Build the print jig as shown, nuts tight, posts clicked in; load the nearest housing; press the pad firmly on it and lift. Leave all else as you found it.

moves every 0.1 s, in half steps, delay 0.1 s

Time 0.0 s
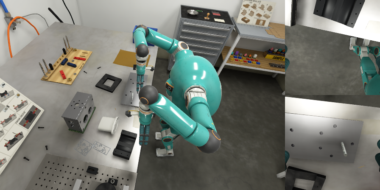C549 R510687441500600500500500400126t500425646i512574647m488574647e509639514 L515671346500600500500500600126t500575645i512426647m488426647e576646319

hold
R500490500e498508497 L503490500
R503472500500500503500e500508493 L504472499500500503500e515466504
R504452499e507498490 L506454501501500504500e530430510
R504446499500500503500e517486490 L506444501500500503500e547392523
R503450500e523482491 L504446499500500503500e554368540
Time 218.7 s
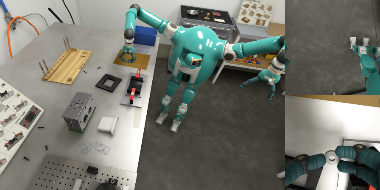C549 R488701509496600498600504496013t500483629i512512630m488514630e495631583 L672657402500600500414500550126t500575645i512426647m488426647e720608459

R579488435500514500500
R575490437500512500500
R553508454499508498500
R528530477499504498500
R510526493
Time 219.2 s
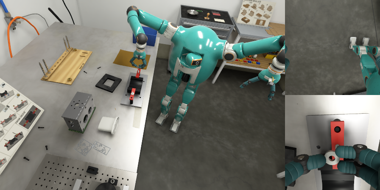C549 R507700492495600498599505486013t500483629i512512630m488514630e492629564 L672657402500600500414500550126t500575645i512426647m488426647e720608459

R502510499
hold
hold
R498508501500502503500
R496514501
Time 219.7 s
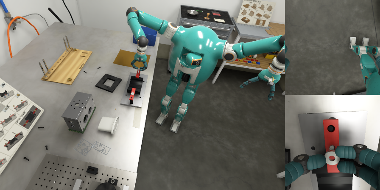C549 R509703491495600498599505485013t500483629i512512630m488514630e491630562 L672657402500600500414500550126t500575645i512426647m488426647e720608459

R497518500
R500518500
R500518500e501498492
R500516500i500498500
R500516500
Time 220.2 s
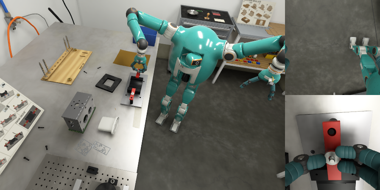C549 R508708491494600498599506484013t500483629i512512630m488514630e491630561 L672657402500600500414500550126t500575645i512426647m488426647e720608459

R500516500
R500510500501500502500
hold
hold
Rt500503499m500497499
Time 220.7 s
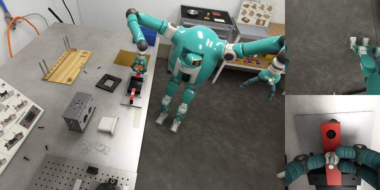C549 R508710491493600498599506484013t500483629i512511630m488514630e491631560 L672657402500600500414500550126t500575645i512426647m488426647e720608459

Rt500501500i500499500m500499500
Rt500499500i500501500m500501500
Rt500498500i500502500m500503500
Rt500496500i500504500m500504500
R500502500t500495500i500506501m500505500
Rt500495500i500513501m500509500
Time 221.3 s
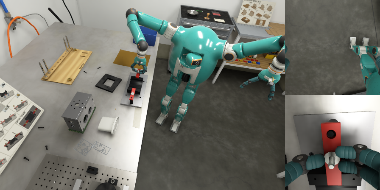C549 R508710491493600498599506484016t500481630i512512630m488516630e491631560 L672657402500600500414500550126t500575645i512426647m488426647e720608459

Ri500513501m500509500
Ri500512501m500506500
Ri500503500m500501500
R500496500i500498500
R500484500
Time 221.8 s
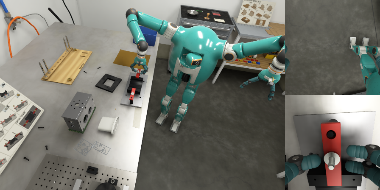C549 R508711491493600498599506484033t500476629i512526631m488524630e491631559 L672657402500600500414500550126t500575645i512426647m488426647e720608459

R500468500
R500452500
R500446500
R500450500
R500462500
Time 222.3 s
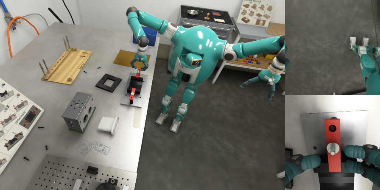C549 R508701491493600498599506484031t500476630i512523630m488523630e492628562 L672657402500600500414500550126t500575645i512426647m488426647e721608459

R499478498
hold
hold
R500500500
B501500500
B507497500
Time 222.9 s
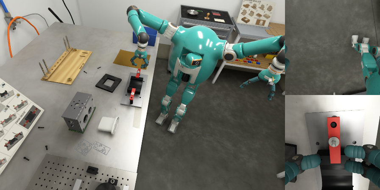C549 R508696491493600498599506484031t500476630i512523630m488523630e492627562 L672657402500600500414500550126t500575645i512426647m488426647e720608459

B517491500
B529484500
B540478500
B548474500
B553472500
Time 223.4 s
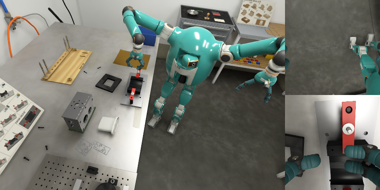C549 R497695484493600498599507484031t500476630i512523630m488523630e481627555 L661657396500600499414500550126t500575645i512426647m488426647e709608452

B554472500
B552473500
B547475500
B540479500
B530484500
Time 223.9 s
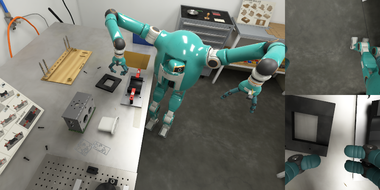C549 R469696466494600498599506484031t500476630i512523630m488523630e454627538 L633657378500600500414500550126t500575645i512426647m488426647e682608435

B518490500
hold
hold
hold
hold
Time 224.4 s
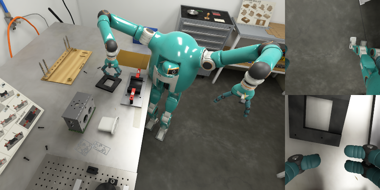C549 R461696461494600498599506484031t500476630i512523630m488523630e445627533 L625657373500600500414500550126t500575645i512426647m488426647e673608430

hold
hold
hold
hold
hold
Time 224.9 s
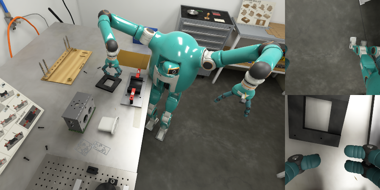C549 R461696461493600498599506484031t500476630i512523630m488523630e445627533 L625657373500600500414500550126t500575645i512426647m488426647e674608430

hold
Ri500500501m500500501
Rt500494507i500507507m500507507
Rt500478515i500523515m500523515
Rt500461516i500535515m500535515
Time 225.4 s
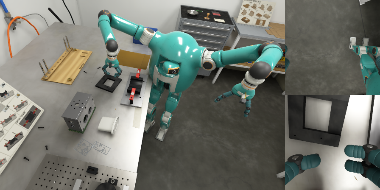C549 R461696461493600498599506484034t500474631i512525633m488525632e445627533 L625657373500600500414500550126t500575645i512426647m488426647e674608430

Rt500462509i500538509m500538509
Rt500472502
Rt500485498i500516499m500515499
Rm500507499
Ri500504499
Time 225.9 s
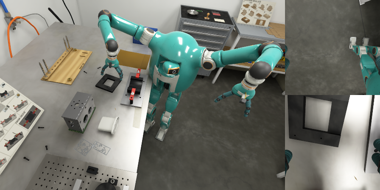C549 R461696461493600498599506484126t500427646i512570647m488570647e445627533 L625657373500600500414500550126t500575645i512426647m488426647e674608430

R496500501500498500500t500505500i500495500m500495500
R481504504500490500500t500513500i500488500m500488500
R462506506502480499500t500513500i500489500m500489500
R442510508502470499500t500509499i500490499m500490499
R427512512503462500500t500506500i500490500m500489500
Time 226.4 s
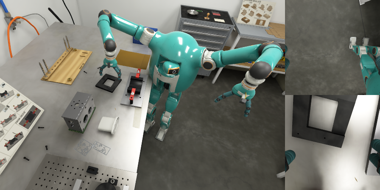C549 R457696462494600498599506492109t500437646i512563647m488563647e445628535 L625657373500600500414500550126t500575645i512426647m488426647e674608430

R421514514503458500500t500505500i500489500m500489500
R419514512503456498500t500505500i500488500m500488500
R419514512503456498500t500506500i500489500m500489500
R419514512503456500500t500507500i500489500m500488500
R419514512501456502500t500508500i500488500m500488500
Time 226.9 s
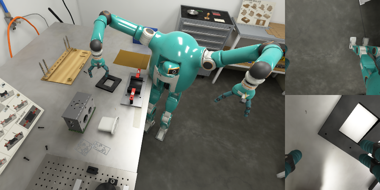C549 R436700466496600499595504530084t500445646i512547647m488546647e445631539 L625657373500600500414500550126t500575645i512426647m488426647e674608430

R419514512500456500500t500509500i500488500m500488500
R419514512502456499500t500509500i500490500m500495500e497504490
R417514512503454500500t500509500i500495500m500495500
R418514510501454502500t500509500i500496500m500496500
R419514512500456500500t500504500i500499500m500499500
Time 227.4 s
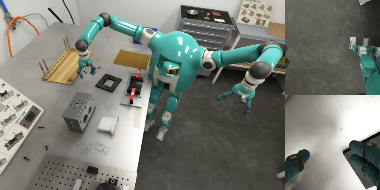C549 R413704470497600500575502567058t500458646i512532647m488534647e444634537 L625657373500600499414500550126t500575645i512426647m488426647e674608430

R418514513502456499500t500509498i500491498m500491498
R419514512502456499500t500504500i500499500m500499500
R419514512500456500500t500505500
R421514511500456500500t500509499i500496499m500495499
R428514511500460500500t500502500i500502500m500501500
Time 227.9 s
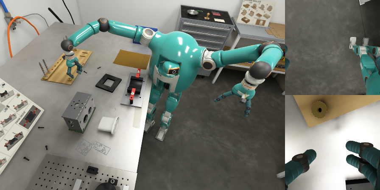C549 R391708473499600500541500591044t500467645i512528647m488529646e442640528 L625657373500600500414500550126t500575645i512426647m488426647e674608430

R434516509501464502500
R453522507501474502500
R478532504
R492528503
hold
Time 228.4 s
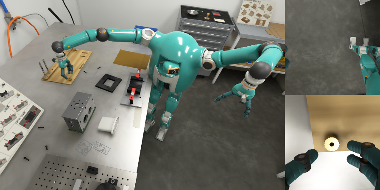C549 R377714476500600501516499599043t500470645i512530647m488529646e441649513 L625657373500600500414500550126t500575645i512426647m488426647e674608430

R497502500
hold
R500500500
hold
hold
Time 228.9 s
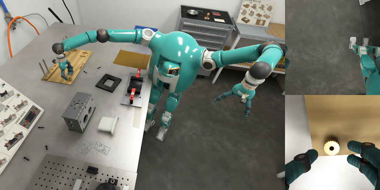C549 R377715476499600501516499599043t500470645i512530647m488530646e441650512 L625657373500600500414500550126t500575645i512426647m488426647e674608430

hold
R502514499500498500500
R505528496
R503534498
R499532498
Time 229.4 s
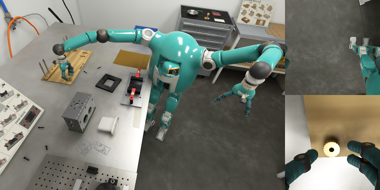C549 R377718476499600501515499599043t500470645i512530647m488530646e441651513 L625657373500600500414500550126t500575645i512426647m488426647e674608430

R499520498
R502506499
hold
hold
Rt500504500i500496500m500496500
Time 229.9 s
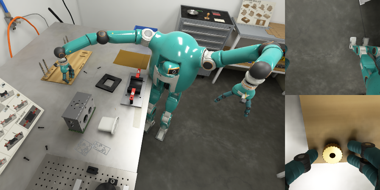C549 R377722475499600501515499599043t500470645i512530647m488530646e441654512 L625657373500600500414500550126t500575645i512426647m488426647e674608430

Ri500495500m500495500
Rt500505500i500495500
Rt500504500i500495500m500495500
Rt500504500i500495500m500495500
Rt500504500i500495500
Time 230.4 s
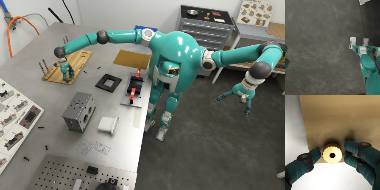C549 R377722475499600501515499599033t500475645i512525647m488524646e441654512 L625657373500600500414500550126t500575645i512426647m488426647e674608430

Rt500504500i500495500m500495500
Rt500504500i500495500m500496500
Rt500502500i500495500m500495500
Rt500501500i500499500m500500501
Rt500504499i500497499m500498499
Rt500509497i500494498m500495498
Rt500512496i500492497m500492497
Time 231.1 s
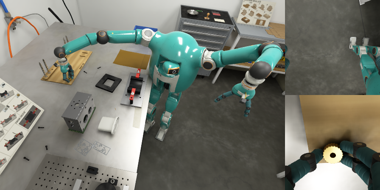C549 R377722475499600501515499599023t500478646i512519647m488519647e441654512 L625657373500600500414500550126t500575645i512426647m488426647e674608430

Rt500511496i500492497
Ri500491497m500492497
hold
hold
R500490500
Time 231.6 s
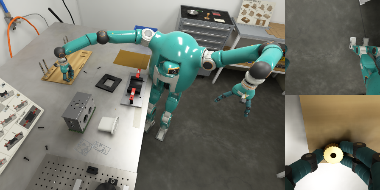C549 R377722475499600501515499599021t500480645i512518647m488518646e441654512 L625657373500600500414500550126t500575645i512426647m488426647e674608430

R500478500
R500466500
R500462500
R500474500
hold
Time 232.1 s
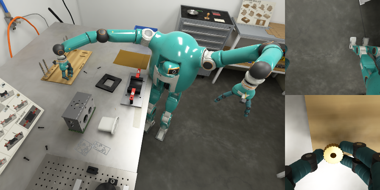C549 R377716475499600501515500599021t500480645i512518647m488518646e441650513 L625657373500600500414500550126t500575645i512426647m488426647e674608430

hold
R526494491
R556488481500498500500
R581482475500496500500e501452562
R596482469499496498500e505458554
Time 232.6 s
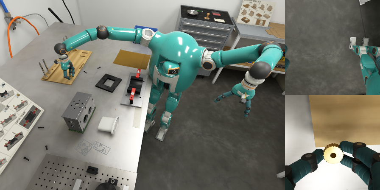C549 R383714473499600501514499599021t500480645i512518647m488518646e441646519 L625657373500600500414500550126t500575645i512426647m488426647e674608430

R604482466499496498500e505464541
R603480464499496498500
R603482464500496497500
R604480466500496497500
R604480466500494500500
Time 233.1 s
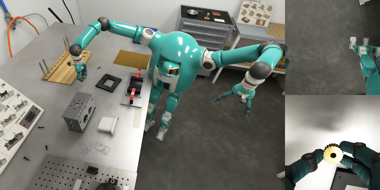C549 R410709464499600500511500599021t500480645i512518647m488518646e442637529 L625657373500600500414500550126t500575645i512426647m488426647e674608430

R603480464
R603480464500496497500
R603480464500496497500e504484475
R602482467500496500500e506480468
R604482466500494500500
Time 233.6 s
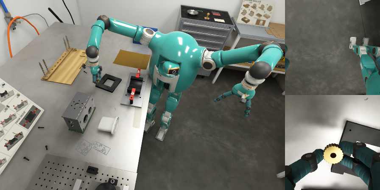C549 R438704454499600500507500600021t500480645i512518647m488518646e443633527 L625657373500600500414500550126t500575645i512426647m488426647e674608430

R602480467
R601482465500496497500
R603480464500496497500
R603480464500496500500
R602480467500496500500
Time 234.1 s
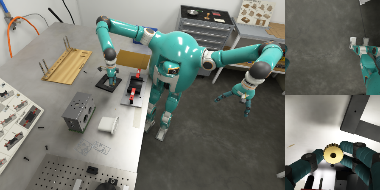C549 R467698444500600499502501600021t500480645i512518647m488518646e445630514 L625657373500600500414500550126t500575645i512426647m488426647e674608430

R604480466499494498500e528480430
R601482465e534478428
R594486468500496500500
R566506479
R533526488
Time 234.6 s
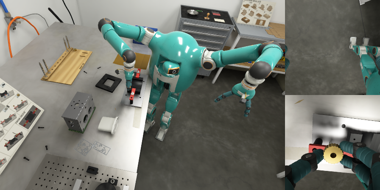C549 R494694434499600499498501600021t500480645i512518647m488518646e453625495 L625657373500600500414500550126t500575645i512426647m488426647e674608430

R512524496
hold
hold
hold
R498506501502500499500
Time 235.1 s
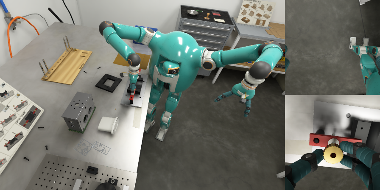C549 R499697432500600499498501600021t500480645i512518647m488518646e454626491 L625657373500600499414500550126t500575645i512426647m488426647e674608430

R498512501
R500516500
R500514500
R500514500
R500514500
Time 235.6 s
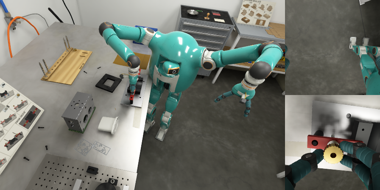C549 R499700433500600500498500600021t500480645i512518647m488518646e454628490 L625657373500600500414500550126t500575645i512426647m488426647e674608430

R500516500
R500514500500506500500
R500508500500544500500
R498502501500584500500e504486502
R498502501500602500500
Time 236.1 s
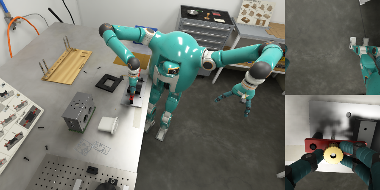C549 R499704433500600500511500599021t500480645i512518646m488518646e454629489 L625657373500600500414500550126t500575645i512426647m488426647e674608430

R498500501500606500500
R498500501500606500500
R498502501500600500500
R498502501500562500500
hold
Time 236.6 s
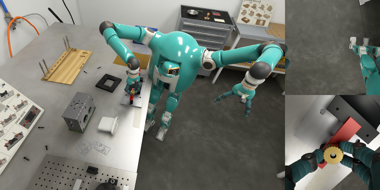C549 R499704433500600499588500547021t500480645i512518646m488518646e455626490 L625657373500600500414500550126t500575645i512426647m488426647e674608430

R498500501502504499500
hold
hold
R502500503t500508498i500493498m500494499
R505500504t500503499i500498499m500498499
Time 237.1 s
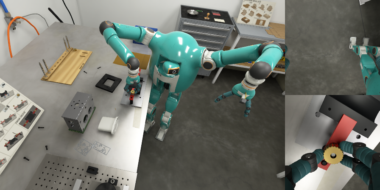C549 R499704433501600500592499538021t500480645i512518646m488518646e455626490 L625657373500600500414500550126t500575645i512426647m488426647e674608430

R512500506t500499500i500501500m500501500e506490495
R516500508t500499500i500503500m500503500
R519500509t500499499i500505500m500505500
R518498511500498500500t500500499i500505500m500505500
R514500522500494500500t500494498i500513500m500512500
